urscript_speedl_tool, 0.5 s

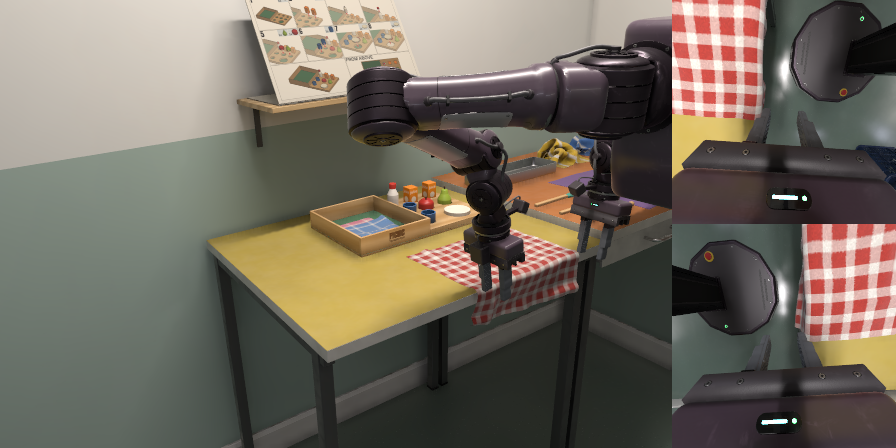R 534 517 1118, -13 99 -7, -52 -1 85, 38. L 283 518 966, 12 99 7, 52 0 -86, 38. Base. Camera 539, -2 35 94, 100 6 0

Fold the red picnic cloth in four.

speedl(in_tool([0.009, 0.011, -0.069, 0.00, 0.00, 0.00]), a=5) # right
rq_move(167) # right
speedl(in_tool([0.010, -0.009, -0.067, 0.00, 0.00, 0.00]), a=5) # left
rq_move(167) # left
set_base([0.000, 0.000, 0.000])
